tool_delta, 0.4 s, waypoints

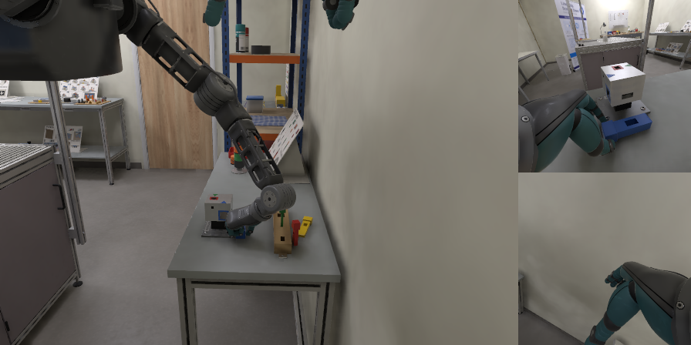R 15 -30 352, 0 100 0, 100 0 -3, 96, tips 15 -12 123, 21 106 124, 4 106 125, -13 107 122. L -51 535 932, -1 89 46, 100 1 0, 19, tips 15 -24 124, 15 -73 126, 6 -43 74, -10 -40 66. Base. Camera 557, 0 34 94, 100 -1 0

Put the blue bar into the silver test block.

R500500500 L500501502499500500481t500493500i500509500m500500500r500500500 B500500500
